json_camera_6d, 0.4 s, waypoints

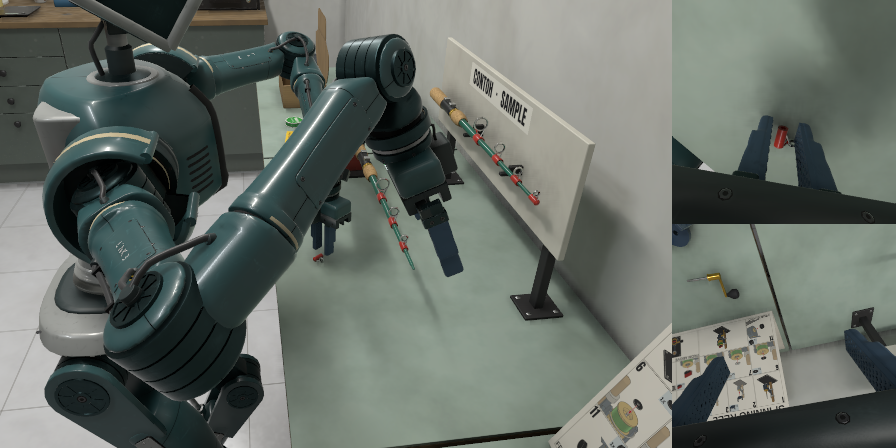R 114 12 655, 37 77 53, -14 -51 85, 110. L -27 46 1191, -2 86 52, 75 35 -56, 23. Base. Camera 1505, 2 -85 -52
{"right": {"position": [0.114, 0.012, 0.655], "rotation": [-0.920, 0.384, 0.082, -0.139, -0.514, 0.846], "gripper": 0.110}, "left": {"position": [-0.027, 0.046, 1.191], "rotation": [0.666, -0.375, 0.645, 0.746, 0.354, -0.564], "gripper": 0.023}, "base": [0.000, 0.000, 0.000]}

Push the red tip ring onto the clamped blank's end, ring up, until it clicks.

{"right": {"position": [0.114, 0.011, 0.655], "rotation": [-0.925, 0.372, 0.078, -0.136, -0.517, 0.845], "gripper": 0.110}, "left": {"position": [-0.027, 0.061, 1.199], "rotation": [0.672, -0.376, 0.638, 0.741, 0.361, -0.567], "gripper": 0.022}, "base": [0.001, 0.000, 0.001]}
